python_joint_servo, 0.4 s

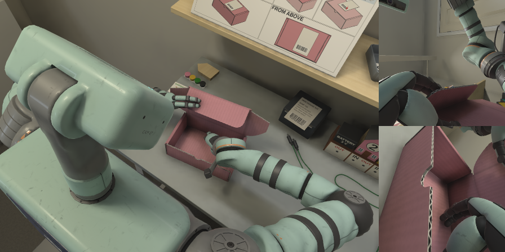R joints 69 46 -85 120 45 -60 56, 407 -24 814, 21 -8 -98, 45 89 2, 63, tips 8 2 104, 16 77 105, 3 76 105. L joints 51 65 -79 110 32 57 -33, 427 76 958, 56 -81 -20, 31 42 -85, 44, tips 13 -16 104, 18 -73 106, 3 -73 105. Torso joints 233. Base. Camera -15 -226 1653, 45 32 -83, 59 -81 0
right.servo_j([1.199, 0.799, -1.485, 2.091, 0.781, -1.049, 0.972])
right.gripper.move(0.063)
right.move_thumb(0.008, 0.002, 0.104)
right.move_index(0.016, 0.077, 0.105)
right.move_middle(0.003, 0.076, 0.105)
left.servo_j([0.899, 1.137, -1.380, 1.923, 0.553, 0.996, -0.577])
left.gripper.move(0.044)
left.move_thumb(0.013, -0.016, 0.104)
left.move_index(0.018, -0.073, 0.106)
left.move_middle(0.003, -0.073, 0.105)
torso.move(0.233)
base.move(0.000, 0.000, 0.000)

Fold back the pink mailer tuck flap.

right.servo_j([1.181, 0.791, -1.495, 2.064, 0.762, -1.029, 0.962])
right.gripper.move(0.060)
right.move_thumb(0.013, 0.003, 0.105)
right.move_index(0.018, 0.076, 0.105)
left.servo_j([0.862, 1.266, -1.335, 2.020, 0.396, 1.053, -0.698])
left.gripper.move(0.063)
left.move_thumb(0.013, -0.002, 0.105)
left.move_index(0.018, -0.077, 0.105)
left.move_middle(0.004, -0.078, 0.105)
torso.move(0.232)
